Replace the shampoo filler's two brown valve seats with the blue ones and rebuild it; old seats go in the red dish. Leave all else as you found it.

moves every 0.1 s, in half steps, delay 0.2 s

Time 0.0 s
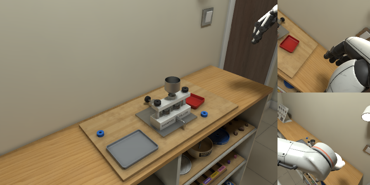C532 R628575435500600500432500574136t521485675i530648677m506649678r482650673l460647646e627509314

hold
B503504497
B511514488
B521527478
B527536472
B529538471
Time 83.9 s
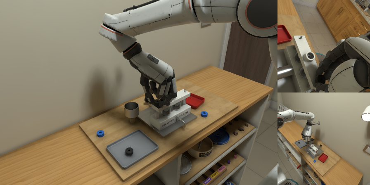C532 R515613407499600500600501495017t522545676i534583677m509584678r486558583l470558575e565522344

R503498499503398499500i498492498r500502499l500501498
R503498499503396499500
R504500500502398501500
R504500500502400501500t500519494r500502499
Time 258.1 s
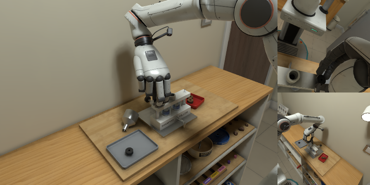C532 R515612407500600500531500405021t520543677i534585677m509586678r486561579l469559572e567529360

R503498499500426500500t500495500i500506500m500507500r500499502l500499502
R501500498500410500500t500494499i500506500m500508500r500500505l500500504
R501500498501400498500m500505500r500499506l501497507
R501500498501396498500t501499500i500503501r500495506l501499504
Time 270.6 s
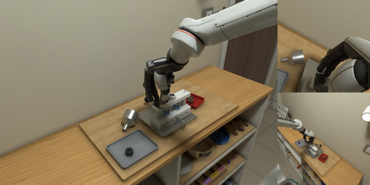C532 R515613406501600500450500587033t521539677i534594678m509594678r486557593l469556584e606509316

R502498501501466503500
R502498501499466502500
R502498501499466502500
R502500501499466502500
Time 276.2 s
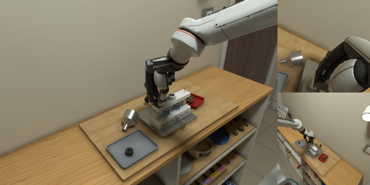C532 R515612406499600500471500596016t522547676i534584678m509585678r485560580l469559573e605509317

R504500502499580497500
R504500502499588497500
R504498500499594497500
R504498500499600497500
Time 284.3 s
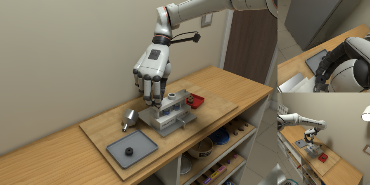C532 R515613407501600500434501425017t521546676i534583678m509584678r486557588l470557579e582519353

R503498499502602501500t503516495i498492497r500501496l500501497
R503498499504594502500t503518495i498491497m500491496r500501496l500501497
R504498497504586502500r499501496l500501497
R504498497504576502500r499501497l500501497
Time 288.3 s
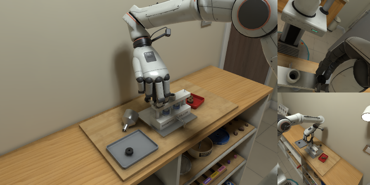C532 R515613407502600500527500404017t520546677i534582678m509584678r485561579l469560572e566529360

Rt502512497i499495498m500495498
R503498499t500502500i500499500m500499500
R503498499498494504500t500499500i500501500m500501500
R503498499499484502500t500499500i500502500m500502500
R502500501501456503500t500499500i500502500m500503500
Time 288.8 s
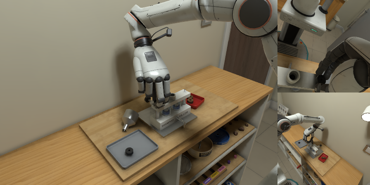C532 R515613407501600500529500404019t519544677i534583678m509585678r485561579l469560572e566529360

R500500500499426502500t500498500i500503500m500503500
R501500498500408500500t500494499i500508500m500508499r500498503l501498503
R501500498501400498500t501494499i500508500r500499505l500498504
R503498499501396498500t501497500m500505500r500497510l501497508
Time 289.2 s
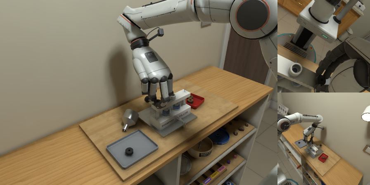C532 R515613407500600500564500423024t520542677i534586678m509588678r485561579l469560572e562529357

R503498499501394498500t501501500l501499504
R503498499501394498500r500500505l501500502
R503496499501396498500m500499500r500500503l500500502
R502496501500396500500r500500503
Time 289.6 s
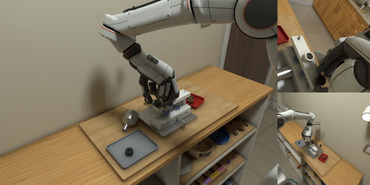C532 R515613407500600500600500501034t521539676i534593678m509595678r485558590l469557579e564522345

R503496499502396501500l500500502
R503498499502396501500r500499502l501500502
R502498496501396503500l501500502
R501498498499396502500
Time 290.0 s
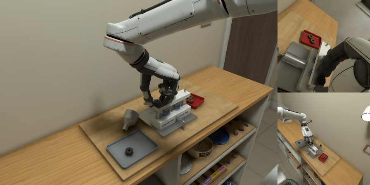C532 R515613407501600500577499564033t521539676i534593678m509594678r486558592l469557581e579513332

R503496499501400503500l501499502
R503496499501410503500
R504496497501420503500
R504498497500430504500
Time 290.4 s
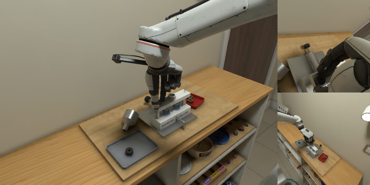C532 R515613407502600499502501600033t521539676i534593678m509594678r486557593l470556584e598509322

R503498499500440504500
R502496501500454504500
R500496500500464504500
R500496500501466503500
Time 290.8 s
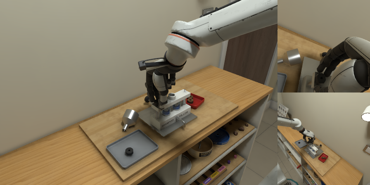C532 R515614406502600499458501591033t521539676i534593678m509594678r486557593l470556584e605509317

R502496501501466503500
R502498501500466504500
R502498501499466502500
R501498503499466502500
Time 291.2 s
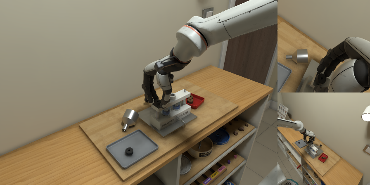C532 R515613406501600500438501579033t521539676i534593678m509594678r486557593l470556584e606509316

R501498503499466502500
R502498501499466502500
R502496501498466504500
R501496503498466504500
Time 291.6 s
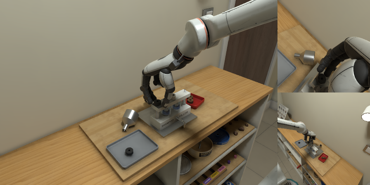C532 R515613406502600500418501557033t521539676i534593678m509594678r486557593l470556584e604508317

R502498501499460502500
R502498501499452502500
R502498501499446502500
R501500503499444502500
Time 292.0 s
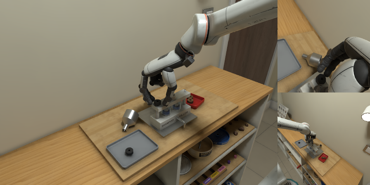C532 R515613406501600500404501528033t521539676i534593678m509594678r486557593l470556584e601509322

R502500501498434499500
R502500501498424499500
R502500501498412499500
R502500501498402499500
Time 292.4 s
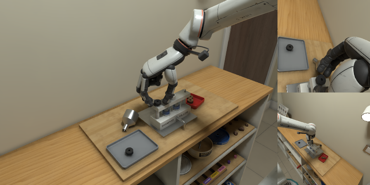C532 R515613406500600501402500478033t521539676i534593678m509594678r486557593l470556584e594511335

R502500501496398498500
R502502501497400496500
R502502501497422496500
R503500499496464495500
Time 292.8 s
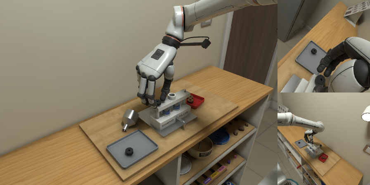C532 R515613407499600502445501417033t521539676i534593678m509594678r486557593l470556584e582518352

hold
R504500500499500497500
hold
hold
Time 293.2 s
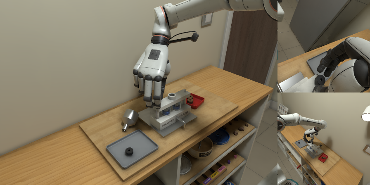C532 R515613407500600500459500409033t521539676i534593678m509594678r486557593l470556584e579521356

Rt501504500i500496500m500495500
R503498499500502500500
Rt500504500i500496500m500495500
R503498499500502500500t500503500i500495500m500495500
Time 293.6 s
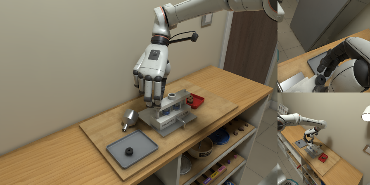C532 R515613407500600500459500409027t521542676i534590678m509590678r486557593l470556584e579521356

R501498498500502500500t500503500m500495500
R501498498500502500500t500503500i500495500m500499500
R503498499500502500500t500499500i500495500
R503500499500504500500i499495500
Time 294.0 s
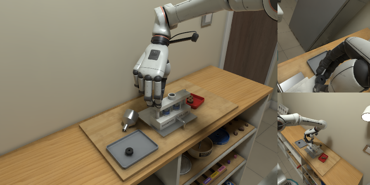C532 R515613407501600500457500409021t521544677i534586678m509586678r486557593l470556584e579521356

R503500499502506501500t501507498i499498499m500495498r500500499l500500499
R503498499502514501500t501514497i498496498m499493498r500500496l500500496
R503498499500548500500t501516496i498494497m499492497l501501496
R503498499500582500500t501512497r500500496l501501496
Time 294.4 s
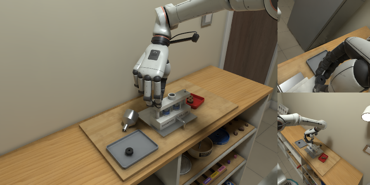C532 R515613407501600500454501411019t521544676i534584678m509586678r486557593l470556584e580520355

R503498499502598501500t501512497r500500496l501501496
R503498499504602502500t501515496i499492497m500492497r500501496
R503498499503596504500t501517495i499491497r500501496l500501497
R503498499503586504500r500501496l500501497
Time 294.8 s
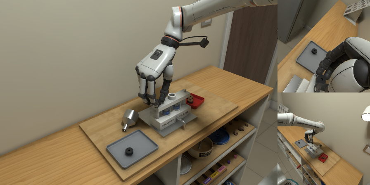C532 R515613407502600499411501454017t521546676i533584678m508585677r486557587l470557578e591513341

R503498499504578502500r500501496l500501497
R503498499504564500500r500501496l500501497
R503498499504552500500
R503498499504546500500m500491496r499502498l500501498
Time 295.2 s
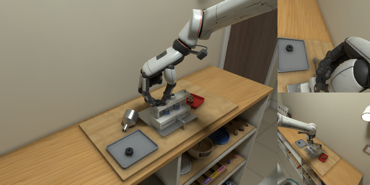C532 R515613407501600499402501521016t521546676i534584678m509585678r486558582l469558574e599509325

R503498499503544499500
R503498499503542499500
R503498499503538499500r500502499
R503498499503534499500
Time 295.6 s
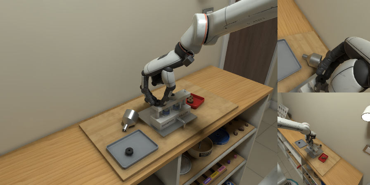C532 R515613407501600499415501553016t521547676i534584678m509585678r485560580l469559572e603509318

R503500499502534501500
R504498500500534500500
R504498500501534498500
R502500501501534498500
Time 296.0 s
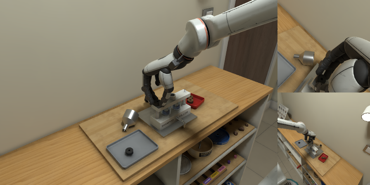C532 R515613406500600500432500573017t521547676i534584678m509585678r486561579l469559572e606509316

R503500499501538498500
R504498500501540498500
R504498502501540498500
R504500502500540500500
